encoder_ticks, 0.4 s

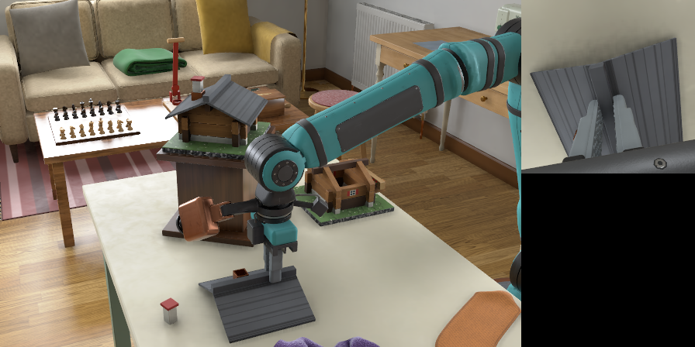R joints -14 15 95 0 71 2, 769 173 59, 0 -1 -100, -22 98 -1, 14. Base. Camera 945 1125 713, -14 -89 -42, -99 16 0
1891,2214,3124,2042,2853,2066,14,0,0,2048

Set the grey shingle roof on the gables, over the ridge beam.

1891,2209,3105,2042,2877,2065,0,0,0,2048
